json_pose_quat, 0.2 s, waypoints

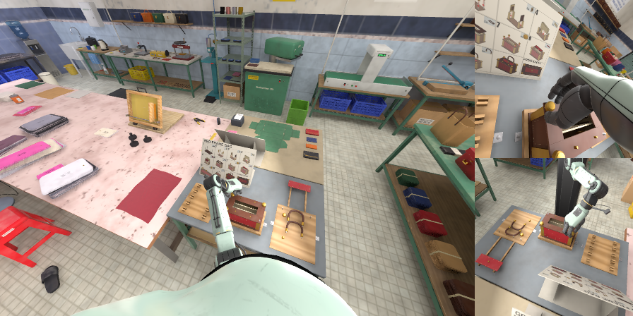R 576 264 157, -1 -1 -100, 86 -51 -1, 30, tips 19 31 148, 31 81 150, 8 81 149, -13 48 79. Base. Head 23 46. Camera 104 32 1011, 64 27 -72, 39 -92 0
{"arm": {"position": [0.576, 0.264, 0.157], "rotation": [0.000, 0.869, 0.495, -0.006], "gripper": 0.030, "thumb": [0.019, 0.031, 0.148], "index": [0.031, 0.081, 0.150], "middle": [0.008, 0.081, 0.149], "ring": [-0.013, 0.048, 0.079]}, "base": [0.000, 0.000, 0.000], "head": [0.401, 0.798]}

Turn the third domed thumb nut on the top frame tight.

{"arm": {"rotation": [-0.001, 0.784, 0.621, -0.001], "thumb": [0.019, 0.032, 0.148], "ring": [-0.013, 0.049, 0.079]}}
